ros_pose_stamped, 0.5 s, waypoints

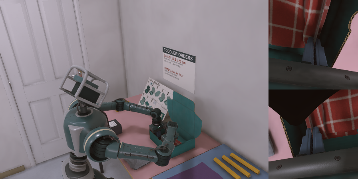R 537 -87 43, 4 31 -95, 100 1 5, 3. L 533 30 39, 5 -2 -100, -100 -3 -5, 2. Base. Camera -164 -1162 1055, 37 83 -41, 90 -44 -8
right_pose: {position: {x: 0.5368, y: -0.0872, z: 0.0425}, orientation: {x: -0.691, y: -0.704, z: -0.128, w: 0.097}}
right_gripper: {position: 0.0025}
left_pose: {position: {x: 0.5327, y: 0.0304, z: 0.0393}, orientation: {x: -0.717, y: 0.696, z: -0.025, w: 0.012}}
left_gripper: {position: 0.0024}
base: {forward: 0.0000, left: 0.0000, turn_left: 0.000}

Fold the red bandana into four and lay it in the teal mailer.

right_pose: {position: {x: 0.5353, y: -0.0873, z: 0.0370}, orientation: {x: -0.695, y: -0.702, z: -0.111, w: 0.112}}
right_gripper: {position: 0.0000}
left_pose: {position: {x: 0.5313, y: 0.0307, z: 0.0328}, orientation: {x: -0.718, y: 0.696, z: -0.007, w: -0.007}}
left_gripper: {position: 0.0000}
base: {forward: 0.0000, left: 0.0002, turn_left: 0.000}
